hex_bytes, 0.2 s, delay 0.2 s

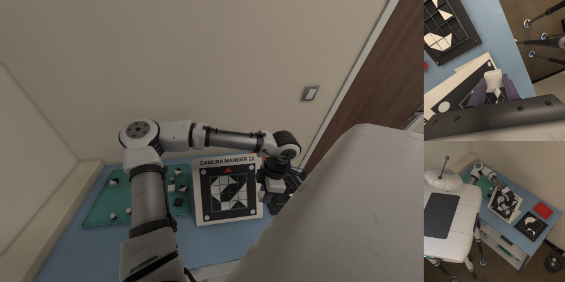R 189 459 291, 0 100 0, -11 0 -99, 35. Base. Head -40 37. Camera 668, 0 60 80, 100 0 0

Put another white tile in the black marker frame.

A0B6F096380B7F6745FFF800800800800800
